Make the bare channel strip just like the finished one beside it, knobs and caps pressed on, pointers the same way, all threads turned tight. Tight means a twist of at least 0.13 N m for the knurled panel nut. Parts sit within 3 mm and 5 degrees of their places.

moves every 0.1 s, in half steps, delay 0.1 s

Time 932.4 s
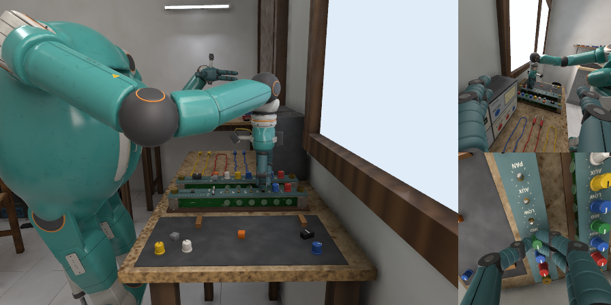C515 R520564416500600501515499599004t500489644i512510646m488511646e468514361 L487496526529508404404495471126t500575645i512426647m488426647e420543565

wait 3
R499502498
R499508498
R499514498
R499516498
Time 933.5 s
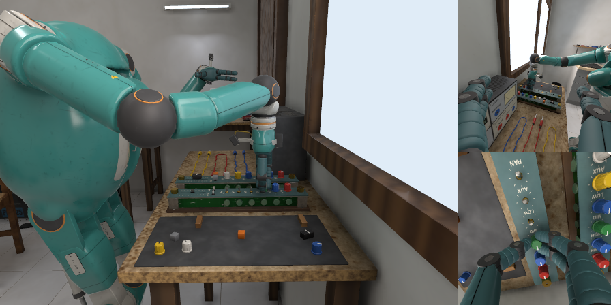C515 R520565416500600502515498599004t500488644i512509644m488510646e468515361 L486496526529507404404495471126t500575645i512426647m488426647e420543565

hold
R498514496
R498506496
R498500496
R499494498498502501500
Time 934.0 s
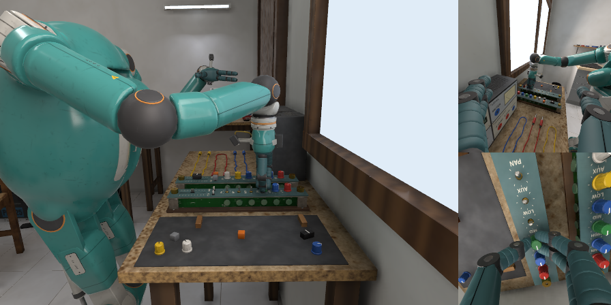C515 R520565416500600502515498599004t500488644i512509645m488511646e468515361 L487496526529508404404495471126t500575645i512426647m488426647e420543565

R499494498
Ri500486494
hold
hold
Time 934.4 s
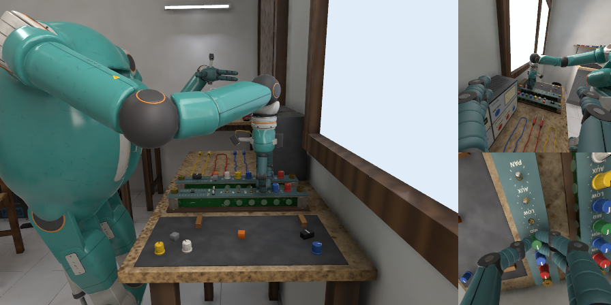C515 R520565416500600501516499599004t500489644i512509645m488511646e468515361 L487495526529508405404495471126t500575645i512426647m488426647e420543565

Rt500514494i500489496m500487495
Rt500505498i500496498m500496498
Rt500499500i500501500m500501500
Rt500498500i500502500m500502500
